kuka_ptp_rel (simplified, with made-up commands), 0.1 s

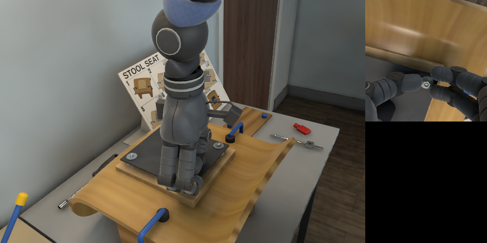R joints -3 122 4 132 -68 24 87, 487 -512 233, -1 1 -100, 63 78 0, 11, tips 0 -17 159, 15 15 160, -15 16 160. Torso joints 599. Base. Camera 601 -107 625, -21 -81 -54, -95 29 -7

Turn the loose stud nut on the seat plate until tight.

PTP_REL {A1 0.17, A2 0.25, A3 -0.43, A4 -0.07, A5 0.30, A6 0.25, A7 -10.25}
GRIP(10.9)
